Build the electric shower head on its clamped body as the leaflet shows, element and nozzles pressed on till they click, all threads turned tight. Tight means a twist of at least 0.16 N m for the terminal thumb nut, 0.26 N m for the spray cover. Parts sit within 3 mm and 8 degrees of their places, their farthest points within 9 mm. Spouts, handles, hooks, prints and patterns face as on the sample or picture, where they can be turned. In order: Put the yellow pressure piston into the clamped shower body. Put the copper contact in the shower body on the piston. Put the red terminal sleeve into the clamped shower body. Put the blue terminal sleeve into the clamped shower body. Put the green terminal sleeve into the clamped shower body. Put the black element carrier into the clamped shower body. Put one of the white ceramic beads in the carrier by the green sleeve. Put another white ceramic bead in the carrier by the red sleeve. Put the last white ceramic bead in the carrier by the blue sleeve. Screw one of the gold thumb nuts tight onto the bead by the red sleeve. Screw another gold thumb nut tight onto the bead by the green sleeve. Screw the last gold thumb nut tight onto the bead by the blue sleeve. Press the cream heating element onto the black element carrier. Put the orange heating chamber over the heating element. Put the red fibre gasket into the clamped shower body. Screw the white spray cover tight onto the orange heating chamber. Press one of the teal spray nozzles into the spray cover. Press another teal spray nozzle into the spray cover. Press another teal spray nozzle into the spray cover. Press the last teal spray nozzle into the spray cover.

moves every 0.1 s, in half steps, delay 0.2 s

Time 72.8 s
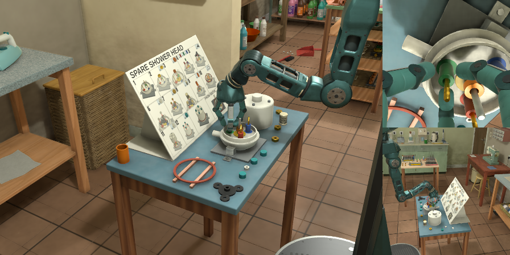C529 R527671568500600500583500444027t500478653i519511652m481511653e604631543

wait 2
R500490500
R500478500
R500464500
R500456500
R500460500
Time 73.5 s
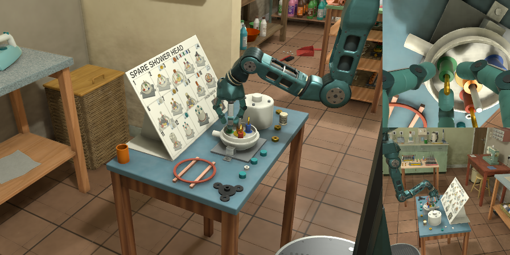C529 R527666568499600500583501444027t500478652i519511652m481511653e603631544

R500472500
R500486500
hold
R500498500
hold
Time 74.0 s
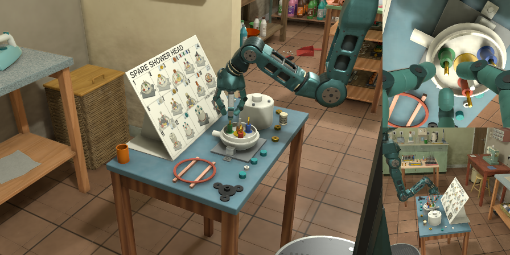C529 R528660568500600500583500444027t500478652i519511652m481511653e601631544

R500500500t500499500i501501500
Rt500491503i508505503m492504503
Rt500471506i525515506m475514506
Rt500454503i542524502m458524502
Rt500454498i543525497m456525497
Rt500468494i530517494m470517494
